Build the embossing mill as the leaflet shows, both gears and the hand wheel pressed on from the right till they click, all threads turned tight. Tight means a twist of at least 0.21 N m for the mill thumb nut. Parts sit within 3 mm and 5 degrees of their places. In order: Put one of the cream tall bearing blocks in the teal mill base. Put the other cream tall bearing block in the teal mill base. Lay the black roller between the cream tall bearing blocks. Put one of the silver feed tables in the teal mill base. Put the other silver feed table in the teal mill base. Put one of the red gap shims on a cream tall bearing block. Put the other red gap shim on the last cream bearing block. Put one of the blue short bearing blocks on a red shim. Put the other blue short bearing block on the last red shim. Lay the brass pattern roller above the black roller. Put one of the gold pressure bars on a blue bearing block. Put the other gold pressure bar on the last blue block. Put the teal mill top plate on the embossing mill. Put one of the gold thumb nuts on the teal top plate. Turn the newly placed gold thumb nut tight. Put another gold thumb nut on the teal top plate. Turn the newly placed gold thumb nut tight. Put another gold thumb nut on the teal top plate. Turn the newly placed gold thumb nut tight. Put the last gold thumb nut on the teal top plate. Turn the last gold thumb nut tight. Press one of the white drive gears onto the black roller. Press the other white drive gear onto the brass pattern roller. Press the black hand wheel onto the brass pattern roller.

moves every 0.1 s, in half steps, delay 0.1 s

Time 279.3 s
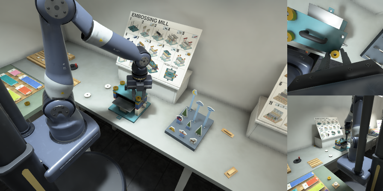C542 R502653407500600499598500522035e441541383

R500500500500392500500
R500500500500390500500
R500500498500394500500
R500500498500412500500
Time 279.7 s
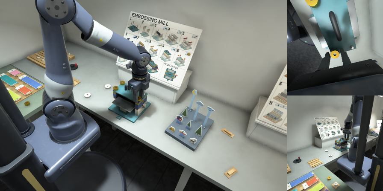C542 R502653407500600499550501587035e441541383

R500498500500434500500
R500498500500462500500
hold
hold
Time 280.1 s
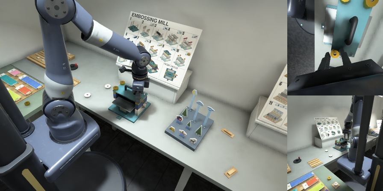C542 R502653407500600499511501599035e441541383

R498500500500500500480
hold
R500500500
hold
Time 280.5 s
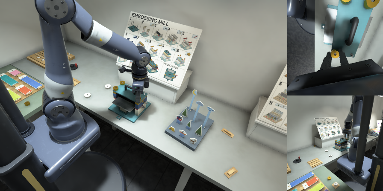C542 R502653407500600499511501599025e441541383

R500500500500506500500
R500500500500526500500
R500500500500552500500
R500500500500580500500
